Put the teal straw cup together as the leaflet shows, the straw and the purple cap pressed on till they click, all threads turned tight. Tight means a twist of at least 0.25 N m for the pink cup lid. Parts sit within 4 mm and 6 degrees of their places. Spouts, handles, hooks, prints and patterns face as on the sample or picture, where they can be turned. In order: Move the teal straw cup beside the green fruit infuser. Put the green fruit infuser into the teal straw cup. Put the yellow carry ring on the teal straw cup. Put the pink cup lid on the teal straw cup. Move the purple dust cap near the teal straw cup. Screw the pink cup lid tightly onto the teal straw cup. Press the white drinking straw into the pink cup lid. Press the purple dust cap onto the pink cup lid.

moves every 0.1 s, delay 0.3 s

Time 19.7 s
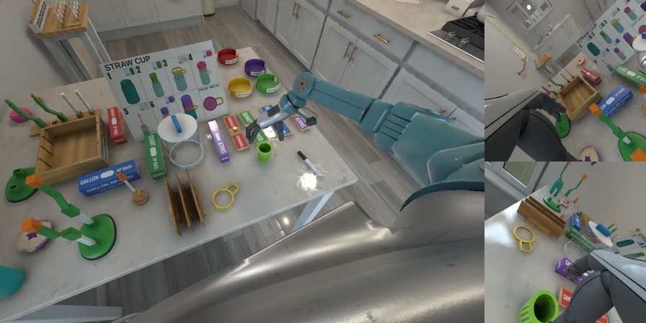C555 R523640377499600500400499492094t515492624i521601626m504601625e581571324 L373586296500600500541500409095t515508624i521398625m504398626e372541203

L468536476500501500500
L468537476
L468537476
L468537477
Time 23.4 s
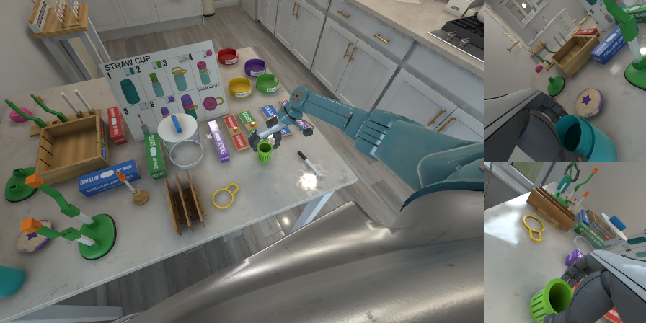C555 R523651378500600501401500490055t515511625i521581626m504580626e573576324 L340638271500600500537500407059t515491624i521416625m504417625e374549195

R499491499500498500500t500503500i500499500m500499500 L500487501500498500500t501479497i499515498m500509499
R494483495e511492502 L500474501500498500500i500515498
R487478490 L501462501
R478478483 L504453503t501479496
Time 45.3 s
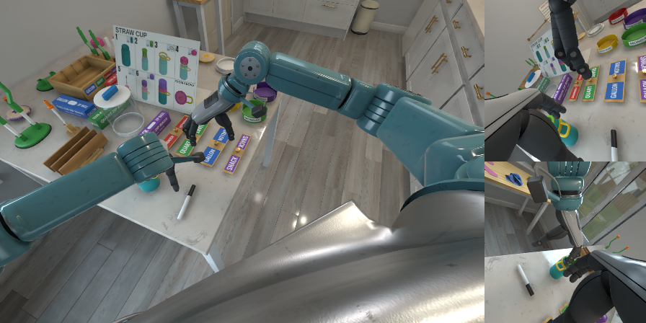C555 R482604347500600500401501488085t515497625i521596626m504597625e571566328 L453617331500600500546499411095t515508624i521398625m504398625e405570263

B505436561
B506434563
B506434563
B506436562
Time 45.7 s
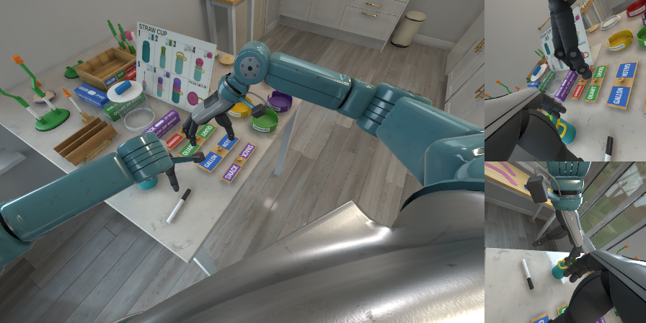C555 R482604347500600500401500488085t515497625i521596626m504597625e571566327 L453617331500600500546500411095t515508624i521398625m504398625e404570264

B505439559
B505443555
B504448549
B503455543
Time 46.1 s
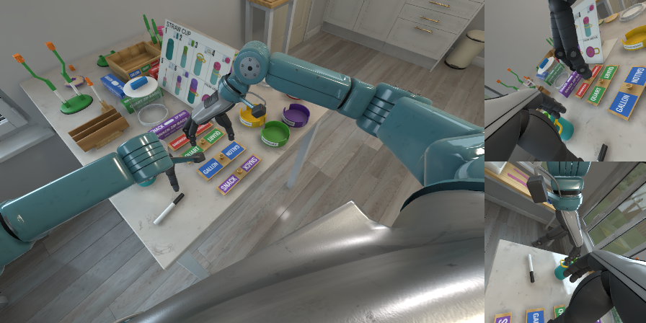C555 R482604347500600500401500488085t515497625i521596626m504597625e571566327 L453617331500600499546499411095t515508624i521398625m504398625e404570263

B503464535
B502473526
B501482517
B500492508
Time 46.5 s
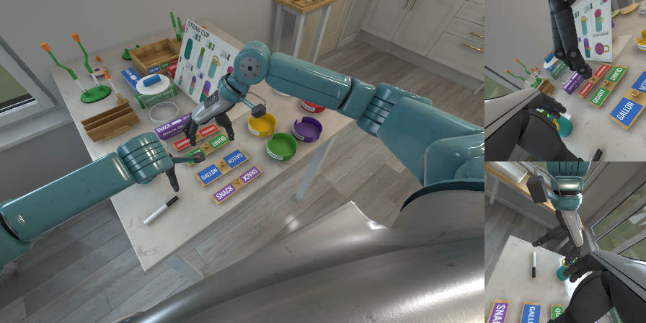C555 R482604347500600500401500488085t515497625i521596626m504597625e571566328 L453617331500600499546499411095t515508624i521398625m504398625e405570263

B500497502
B499495501
B499490503
B499484504
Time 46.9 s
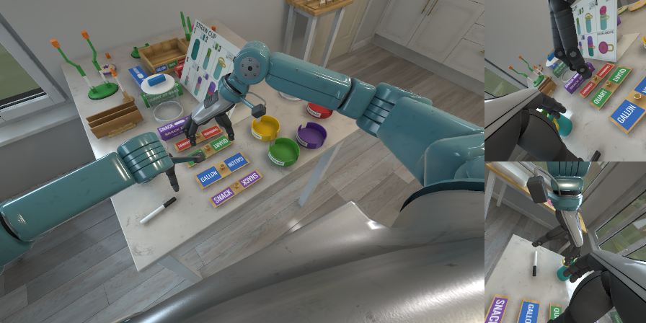C555 R482604347500600500401500488085t515497625i521596626m504597625e571566330 L453617331500600499546499411095t515508624i521398625m504398625e406570262

B499479506
B499475507
B499471509
B498466510
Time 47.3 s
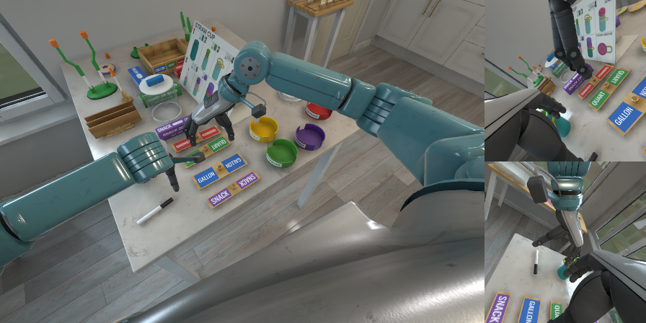C555 R482604347500600500401500488085t515497625i521596626m504597625e571566330 L453617331500600499546499411095t515508624i521398625m504398625e406570263

B498462511
B498458512
B498455514
B498451515
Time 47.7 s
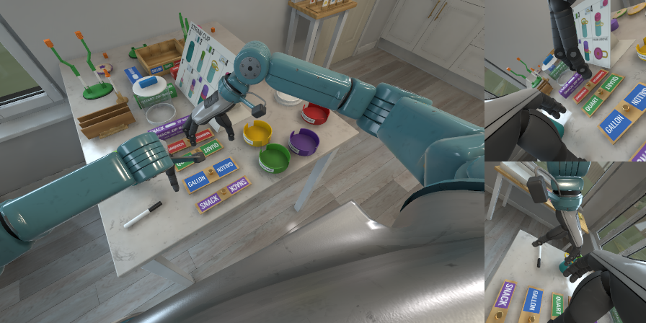C555 R482604347501600500401501488085t515497625i521596626m504597625e571566329 L453617331500600499546499411095t515508624i521398625m504398625e405570262

B498448515
B498444516
B497441517
B497439518
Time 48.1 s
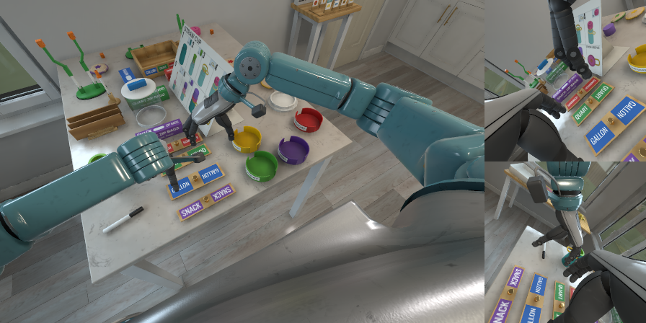C555 R482604347500600500401501488085t515497625i521596626m504597625e570566329 L453617331500600499546499411095t515508624i521398625m504398625e405570262

B497436519
B498434520
B498432520
B497430521
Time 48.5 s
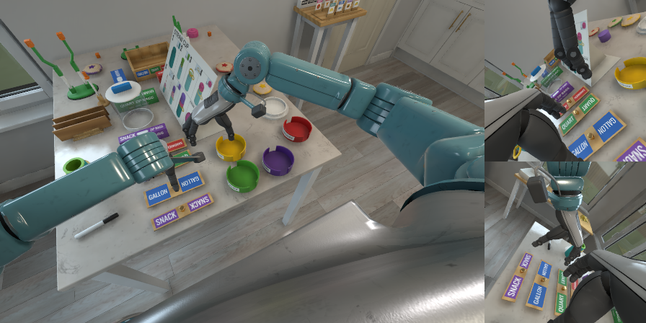C555 R482604347500600500401500488085t515497625i521596626m504597625e569566328 L453617331500600499546499411095t515508624i521398625m504398625e404570262

B497429521
B497428521
B497428521
B497427522
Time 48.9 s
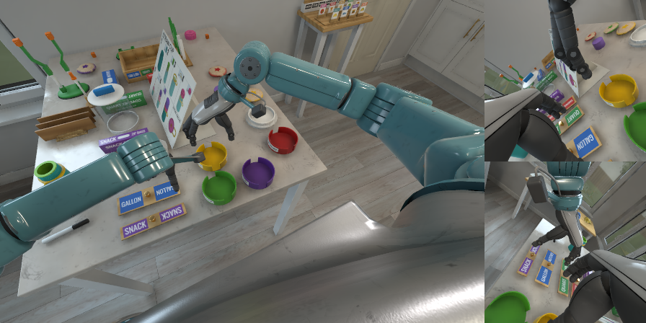C555 R482604347500600500401500488085t515497625i521596626m504597625e569566328 L453617331500600499546499411095t515508624i521398625m504398625e403570262

B498427522
B498427522
B497428521
B497429521
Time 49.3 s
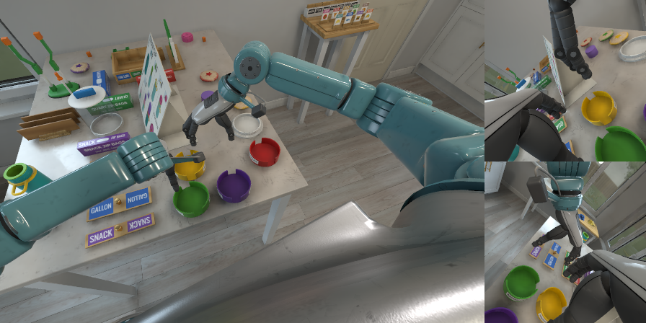C555 R482604347500600500401500488085t515497625i521596626m504597625e569566328 L453617331500600499546499411095t515508624i521398625m504398625e403570262

B497430521
B497431520
B497433520
B497435519
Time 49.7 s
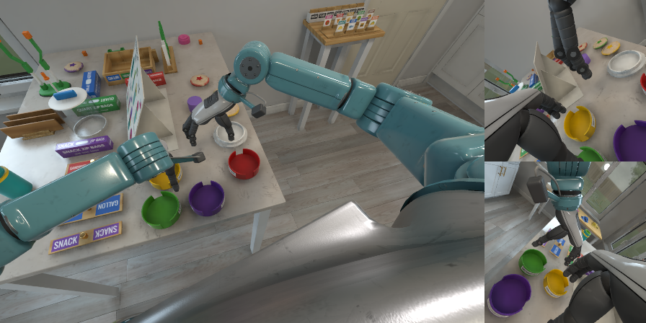C555 R482604347500600500401500488085t515497625i521596626m504597625e569566328 L453617331500600499546499411095t515508624i521398625m504398625e403570262

B498437518
B498440518
B498443517
B497446516
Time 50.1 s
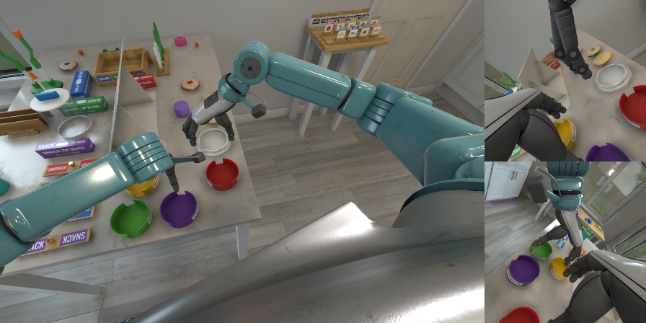C555 R482604347500600500401500488085t515497625i521596626m504597625e569566328 L453617331500600499546499411095t515508624i521398625m504398625e404570262

B497449515
B498452514
B498456513
B498461512
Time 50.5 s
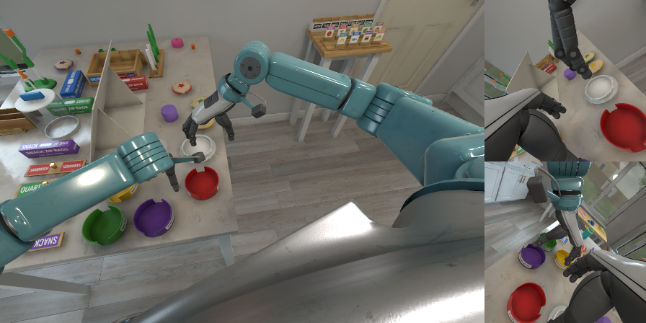C555 R482604347500600500401500488085t515497625i521596626m504597625e570566329 L453617331500600499546499411095t515508624i521398625m504398625e404570262

B498465510
B499469509
B499473508
B499477507
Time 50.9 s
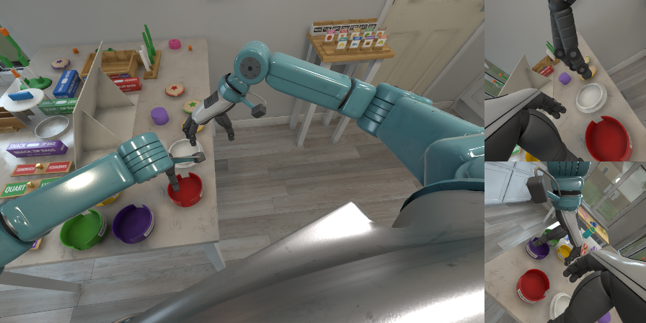C555 R482604347500600500401500488085t515497625i521596626m504597625e570566329 L453617331500600499546499411095t515508624i521398625m504398625e405570262

B499482505
B499487504
B499492503
B500496502
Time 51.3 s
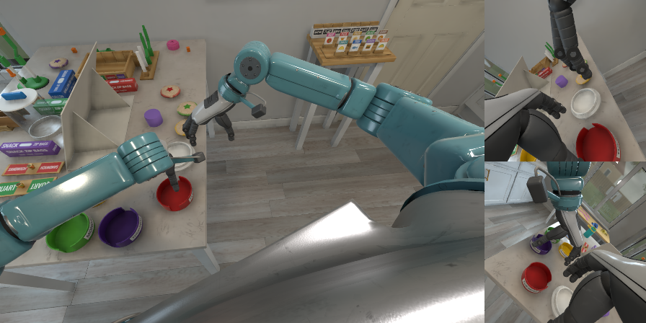C555 R482604347500600500401500488085t515497625i521596626m504597625e571566329 L453617331500600499546499411095t515508624i521398625m504398625e406570262

B501493507
B504482520
B508467537
B511455550
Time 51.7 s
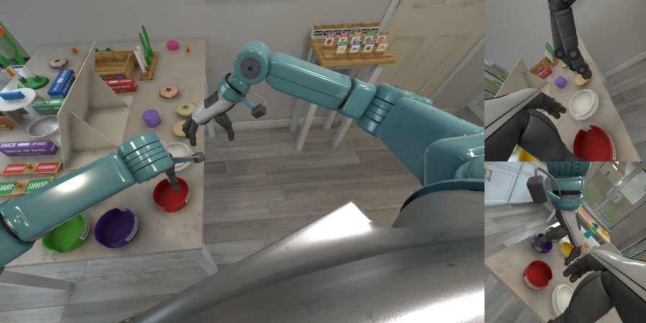C555 R482604347500600500401500488085t515497625i521596626m504597625e572566330 L453617331500600499546499411095t515508624i521398625m504398625e407570263

B513447559
B513445562
B513447561
B511454553
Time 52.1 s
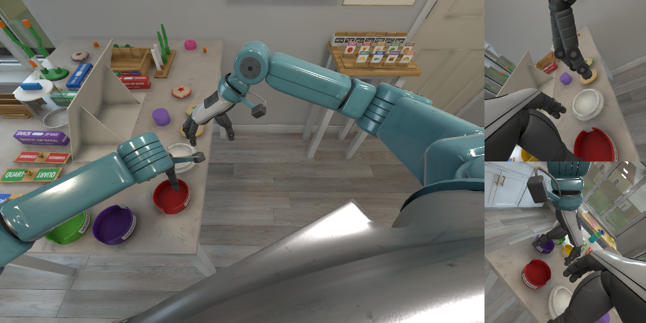C555 R482604347500600500401500488085t515497625i521596626m504597625e571566327 L453617331500600500546499411095t515508624i521398625m504398625e405570263

B509464541
B505478526
B502491510
B502497503
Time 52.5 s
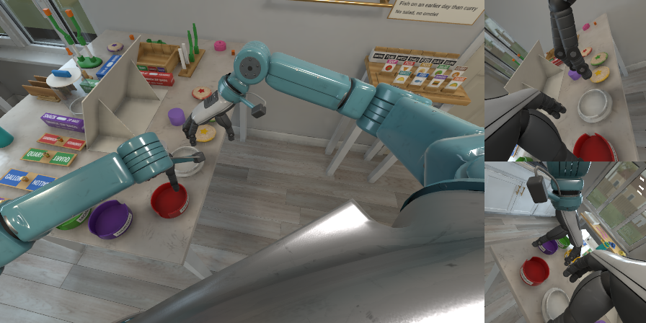C555 R482604347500600500401500488085t515497625i521596626m504597625e571566327 L453617331500600499546499411095t515508624i521398625m504398625e405570263

B504494505
B507487510
B510480514
B513475518
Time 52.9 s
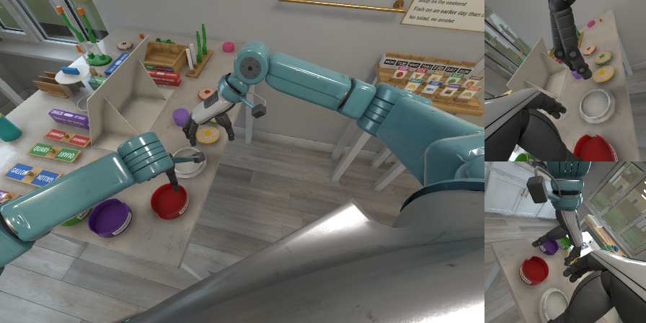C555 R482603348500600500401500488085t515497625i521596626m504597625e572566331 L453617331500600500546500411095t515508624i521398625m504398625e407570263

B516470522
B518466526
B520461530
B523457533
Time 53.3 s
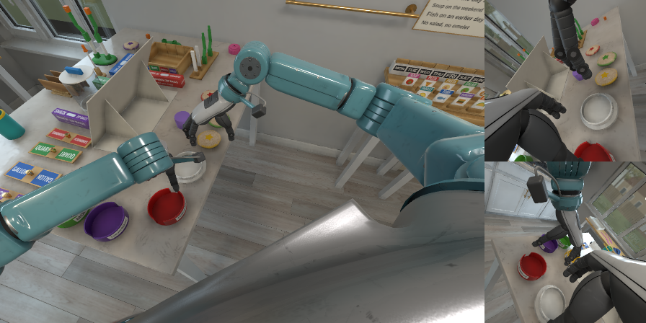C555 R482604347500600500401500488085t515497625i521596626m504597625e571566328 L453617331500600499546499411095t515508624i521398625m504398625e406570262

B526454535
B528450538
B529447540
B530445542
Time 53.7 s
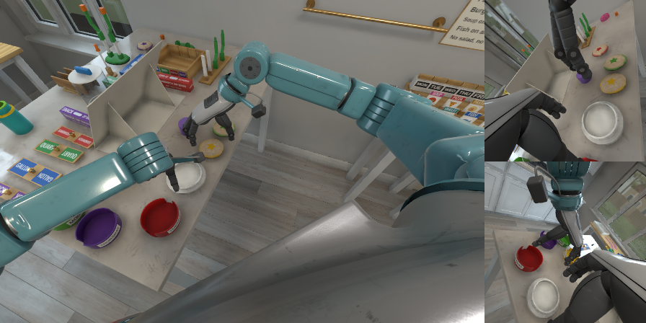C555 R482604347500600500401500488085t515497625i521596626m504597625e571566327 L453617331500600500546500411095t515508624i521398625m504398625e405570262

B532443544
B533441546
B534439547
B535438548
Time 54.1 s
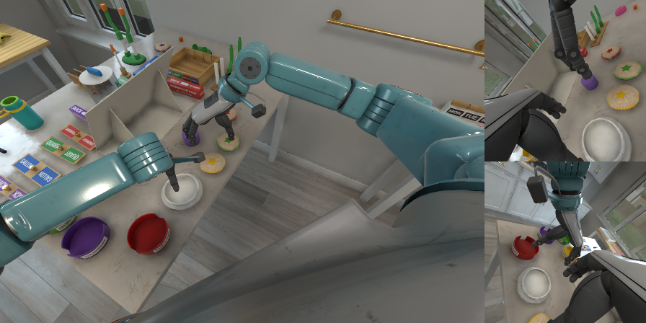C555 R482604347500600500401500488085t515497625i521596626m504597625e571566326 L453617331500600499546500411095t515508624i521398625m504398625e405570262

B535438548
B535438548
B535438547
B534439547
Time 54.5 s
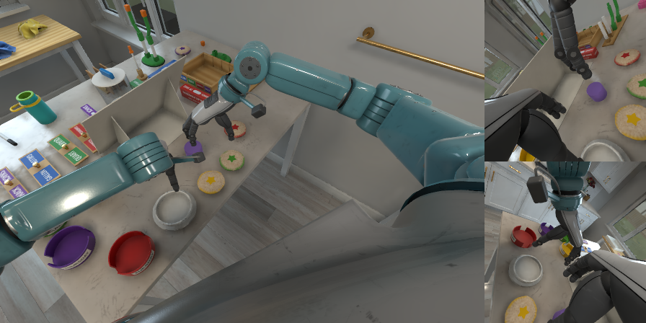C555 R482604347500600500401500488085t515497625i521596626m504597625e571566326 L453617331500600499546499411095t515508624i521398625m504398625e405570261

B533440546
B532442544
B531445542
B530447541
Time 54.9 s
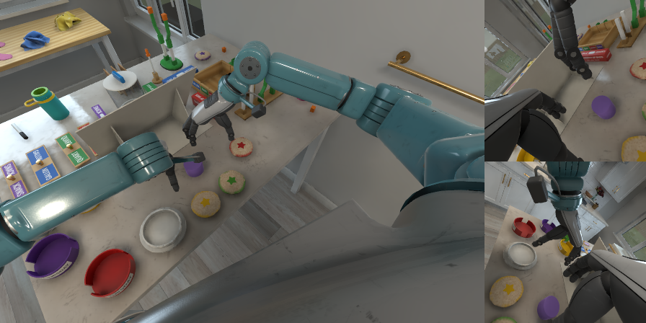C555 R482604347500600500401500488085t515497625i521596626m504597625e571566326 L453617331500600499546499411095t515508624i521398625m504398625e405570261

B528450539
B525453536
B523457532
B521462529
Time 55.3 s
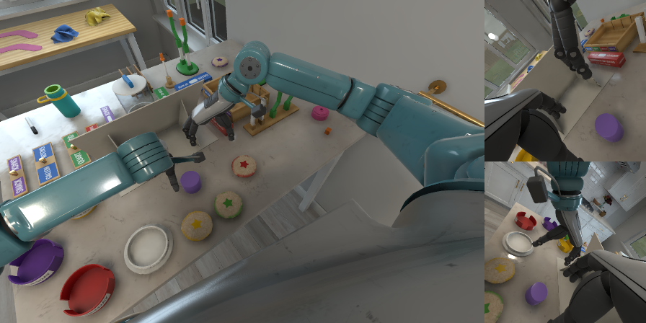C555 R482604347500600500401500488085t515497625i521596626m504597625e571566326 L453617331500600499546499411095t515508624i521398625m504398625e405570262

B518466526
B516470523
B513475519
B510480515
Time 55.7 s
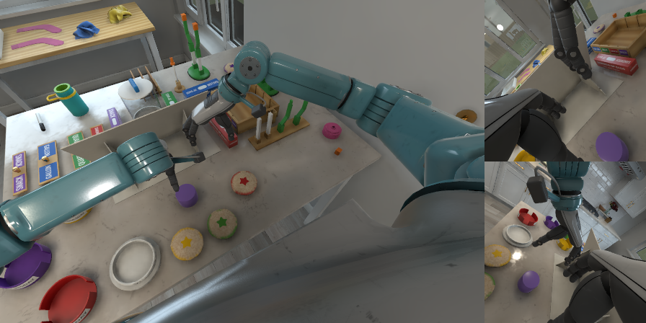C555 R482604347500600500401500488085t515497625i521596626m504597625e571566328 L453617331500600499546499411095t515508624i521398625m504398625e405570262

B507486511
B505491507
hold
hold
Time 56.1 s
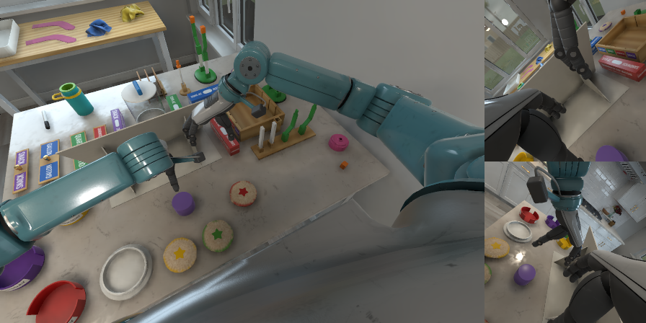C555 R482604347500600500401500488085t515497625i521596626m504597625e571566329 L453617331500600499546499411095t515508624i521398625m504398625e406570262

hold
hold
hold
hold
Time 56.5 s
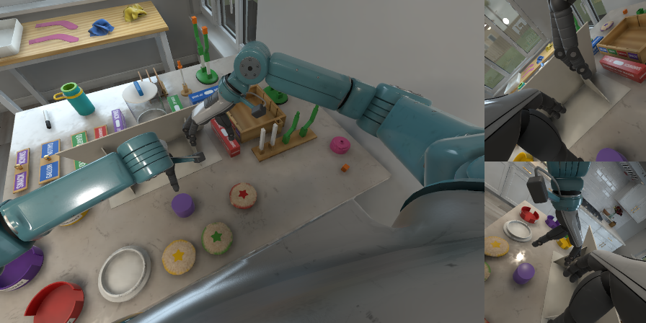C555 R482604347500600500401500488085t515497625i521596626m504597625e572566330 L453617331500600499546499411095t515508624i521398625m504398625e407570263

R507501501500503500500t500495499i500506499m500506500
R516501503500507500500
R530503506500513500500i500505500
R542505508500518500500
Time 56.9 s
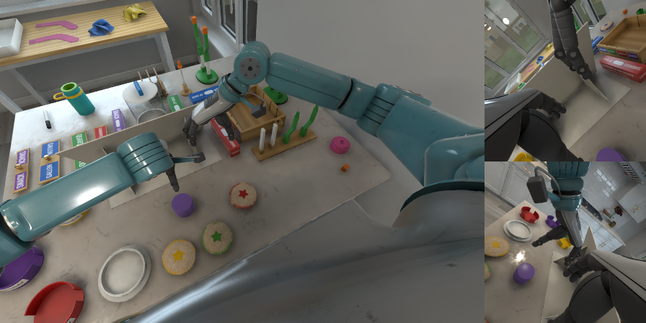C555 R482604347500600500401500489085t515497625i521597626m504597625e572566330 L453617331500600499546499411095t515508624i521398625m504398625e407570263

R549506509500520500500
R551507510500521500500t500499500
R551507511500522500500
R550508512500522500500
